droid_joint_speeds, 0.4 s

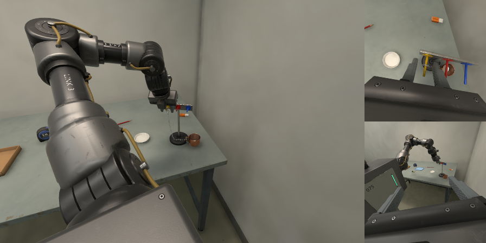R joints 76 36 -28 109 -64 44 -99, 425 -95 439, -31 94 -17, 94 33 10, 110. L joints 23 116 -30 118 -64 -10 -19, 348 684 195, 31 39 -87, 78 -62 0, 36. Torso joints 662. Camera 93 78 576, 40 72 -57, 88 -48 0

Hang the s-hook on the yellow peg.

[0.01, -0.01, -0.01, -0.01, 0.00, 0.00, 0.00, 0.00, 0.11, 0.32, 0.22, 0.22, -0.16, 0.35, 0.18, 0.67, 0.000]
